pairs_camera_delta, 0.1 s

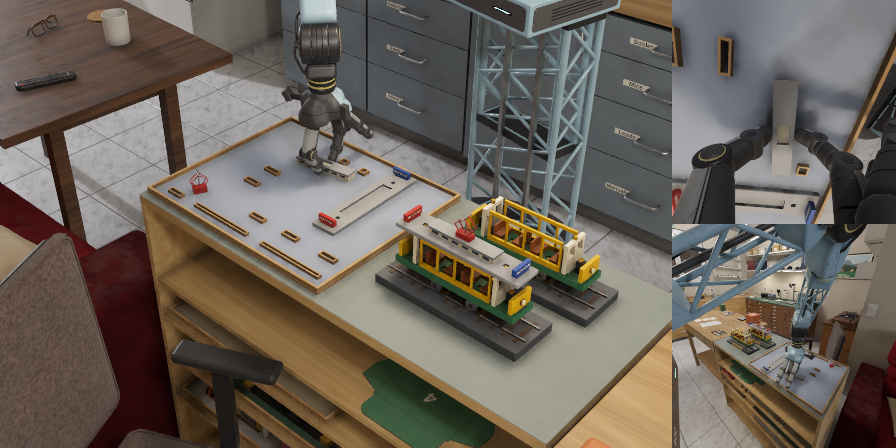R -23 -143 2063, 4 81 59, 58 -50 64, 27, tips 0 -27 176, 30 125 157, 0 23 179, -30 125 157. Camera 1957, -2 -82 -57

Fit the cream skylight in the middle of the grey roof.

grip=-16 thumb thumb_x=+0 thumb_y=+7 thumb_z=-3 index index_x=+0 index_y=-5 index_z=+4 middle middle_x=+0 middle_y=-12 middle_z=-5 ring ring_x=+0 ring_y=-3 ring_z=+2
